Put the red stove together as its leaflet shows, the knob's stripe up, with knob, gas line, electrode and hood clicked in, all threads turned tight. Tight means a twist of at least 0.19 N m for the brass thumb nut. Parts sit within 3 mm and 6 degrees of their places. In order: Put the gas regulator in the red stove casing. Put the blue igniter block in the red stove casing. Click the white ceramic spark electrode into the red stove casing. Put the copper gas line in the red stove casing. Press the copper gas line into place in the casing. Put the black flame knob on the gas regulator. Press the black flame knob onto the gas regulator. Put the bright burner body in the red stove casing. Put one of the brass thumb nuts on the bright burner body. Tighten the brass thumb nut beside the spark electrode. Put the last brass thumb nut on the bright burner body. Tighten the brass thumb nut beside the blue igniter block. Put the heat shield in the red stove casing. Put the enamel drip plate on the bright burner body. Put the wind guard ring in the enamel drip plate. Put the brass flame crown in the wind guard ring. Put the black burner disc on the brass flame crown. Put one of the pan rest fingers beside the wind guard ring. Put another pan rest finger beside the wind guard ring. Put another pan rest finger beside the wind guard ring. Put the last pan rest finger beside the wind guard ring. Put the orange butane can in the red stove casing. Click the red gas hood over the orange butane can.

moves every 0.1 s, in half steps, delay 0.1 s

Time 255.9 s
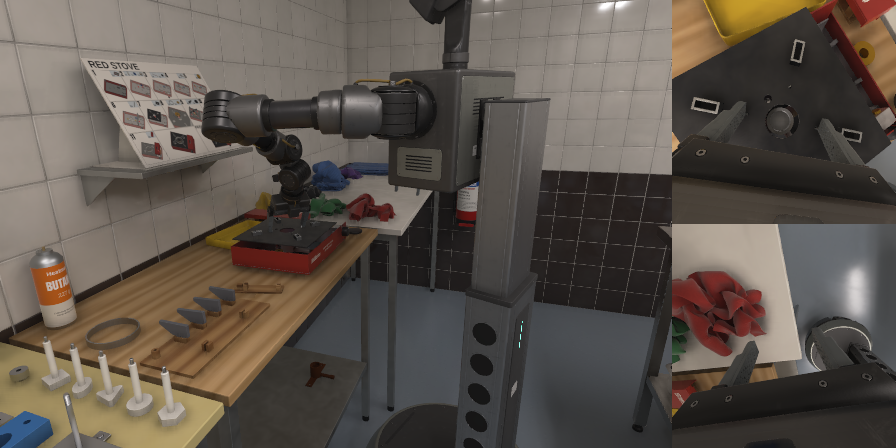C519 R568605660492598515593513466076e621512677 L457610571479587545590500543102e436519498

hold
hold
L500502500
L500506500
L500508500
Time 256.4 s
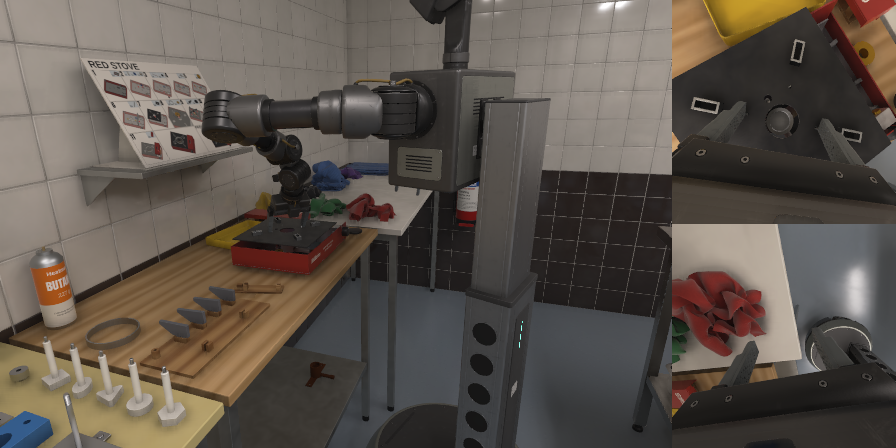C519 R568605660492598515593513466076e621512677 L457611571479587545590500543102e436520498

L499508498
L499510498
L501512498
L502512499500498500500
L502510499
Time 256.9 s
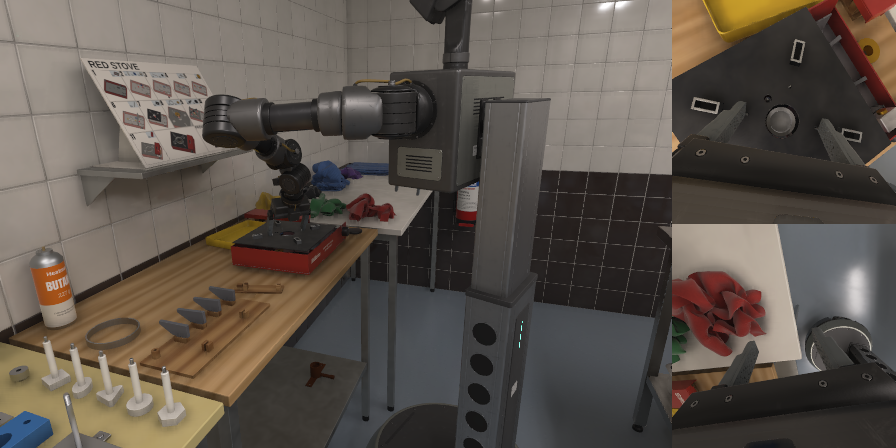C519 R568605660492598515593513466076e621512677 L457614571478587545590500543102e436522498

L500510500
L500510500
L499512498
L500498500
hold
